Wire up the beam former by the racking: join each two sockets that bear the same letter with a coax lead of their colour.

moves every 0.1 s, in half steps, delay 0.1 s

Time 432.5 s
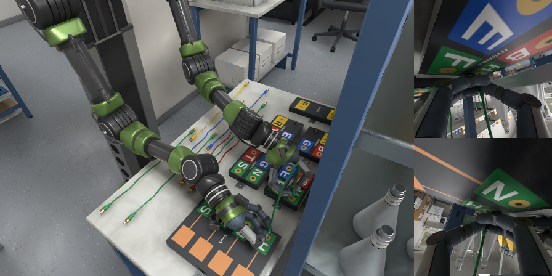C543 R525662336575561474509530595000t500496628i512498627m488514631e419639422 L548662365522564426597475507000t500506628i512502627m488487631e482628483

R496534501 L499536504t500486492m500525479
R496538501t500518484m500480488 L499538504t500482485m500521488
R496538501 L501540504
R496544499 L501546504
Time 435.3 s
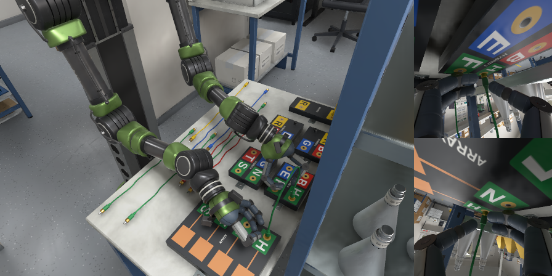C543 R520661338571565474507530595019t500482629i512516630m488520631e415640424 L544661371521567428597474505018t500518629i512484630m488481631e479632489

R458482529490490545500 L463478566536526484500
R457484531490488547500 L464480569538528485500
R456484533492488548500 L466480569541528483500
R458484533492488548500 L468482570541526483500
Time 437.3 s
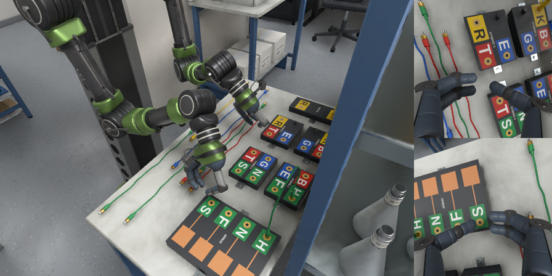C543 R485653364476591466427506568020t500481629i512518630m488518630e417641431 L531654431537592508549488413020t500519629i512482631m488482631e469642512

R471510548495470538500 L517512574538526485500
R473514548495470538500 L519514575541526483500
R477520547495470538500 L522518572541528483500
R482526545493468537500 L523522570541528483500
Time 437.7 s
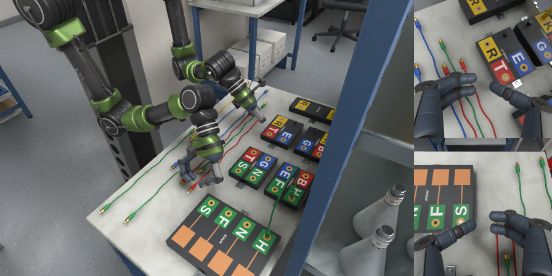C543 R480655372463583458417490555020t500481629i512518630m488518630e413642435 L534656444548585522534505406020t500519629i512482631m488482631e466644518

R490532539493468537500 L521526561541526483500
R495534530491468535500 L520526552539526483500
R498532520493472531500 L514526538534524485500
R499526510494476525500 L509524526529520488500
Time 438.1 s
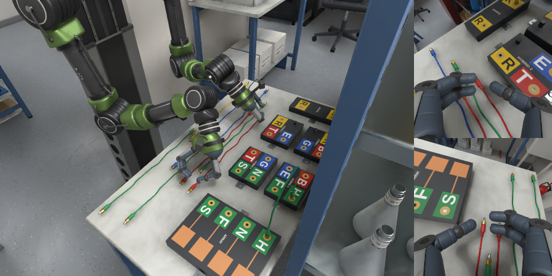C543 R477659378455571447412474540020t500481629i512518630m488518630e409643438 L538659454560574532521524405020t500519629i512482631m488482631e463645525

R500518506497484518500 L504518514519512491500
hold
L499502502502502499500
hold
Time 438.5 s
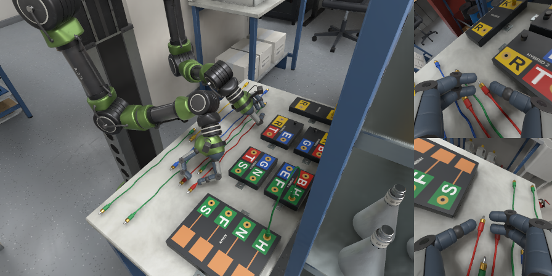C543 R478663379453564440412464531020t500481629i512518630m488518630e408644439 L540663458567566536514536408020t500519629i512482631m488482631e462645527

hold
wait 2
R498498499
L498502499
R496500499
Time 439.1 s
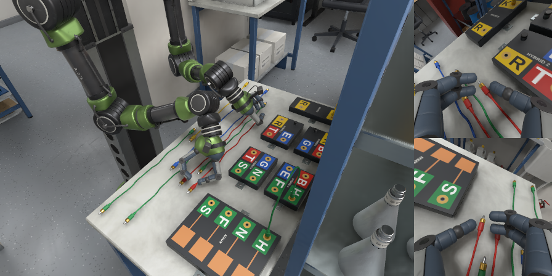C543 R478663379452564440412464531020t500481629i512518630m488518630e408644439 L540663458567566535514536408020t500519629i512482631m488482631e462645528

hold
R498500501
L498498501
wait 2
R496508501t500501500i500499500m500499500 L499508504t500499499i500501499m500501499
R491518501t500505498i500497499m500497499 L498518506500498500500t500496498i500504498m500504498
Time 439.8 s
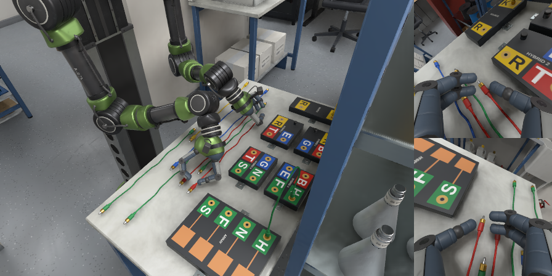C543 R477663379453564440412464531020t500481629i512518630m488518630e408644439 L540663458566566535514535408020t500519629i512482631m488482631e462645528

R491528501t500502499i500499499m500499499 L500528508t500498499i500502499m500502499
R491532501498502499500t500505497i500496498m500496498 L498532508t500495498i500504499m500504499
R496532501t500499501i500500501m500500501 L498532506t500502501i500499501m500499501
R498528501i500500501 L499528502t500498500i500502500m500502500
